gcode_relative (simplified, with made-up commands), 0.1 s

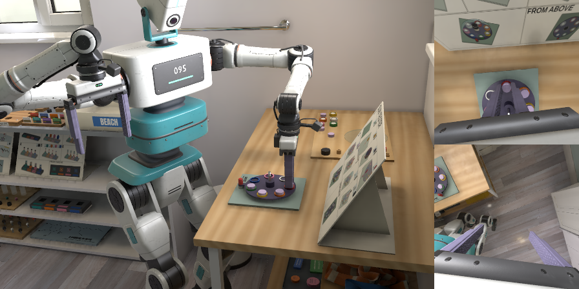R 262 -359 304, 0 0 -100, 0 -100 0, 128. L 470 137 46, 0 0 -100, 55 -84 0, 25. Base. Camera 1287 -889 748, -68 61 -40, 69 72 -7

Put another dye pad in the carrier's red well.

T2 G91 G1 X0.4 Y-0.4 Z-0.5 A0.0 B0.0 C0.0 S15.7
